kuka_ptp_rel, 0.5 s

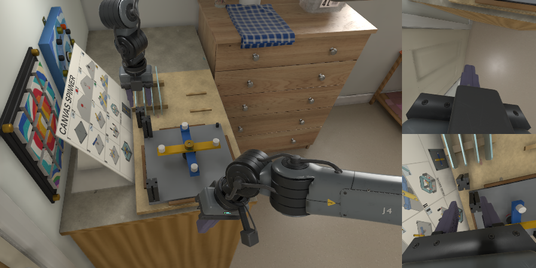R joints 67 33 -115 87 -52 -18 55, 411 -200 961, 0 0 -100, -100 4 0, 46. L joints -26 40 -26 115 -7 -56 -38, 294 250 966, 37 -1 -93, -93 0 -37, 0. Torso joints 786. Base. Camera 373 506 1572, -16 -65 -74, -98 19 4

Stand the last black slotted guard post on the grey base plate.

R: PTP_REL {A1 -3.59, A2 -0.34, A3 -0.56, A4 -7.99, A5 4.63, A6 2.69, A7 -5.59}
R: GRIP(45.5)
L: PTP_REL {A1 0.07, A2 -0.05, A3 -0.03, A4 -0.05, A5 0.01, A6 0.00, A7 -0.03}
